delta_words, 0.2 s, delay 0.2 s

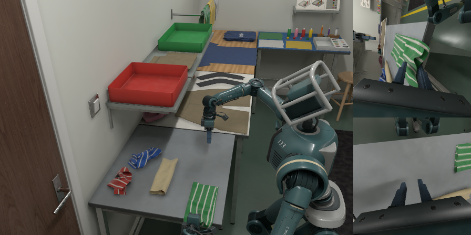R 149 988 1433, -1 97 -24, -15 -24 -96, 30. L 59 1084 970, 21 48 85, -10 88 -47, 28. Base. Camera 1095, -1 51 86, 100 3 0

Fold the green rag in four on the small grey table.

L left 2 down 3 near 4 tipaway 0 close 28
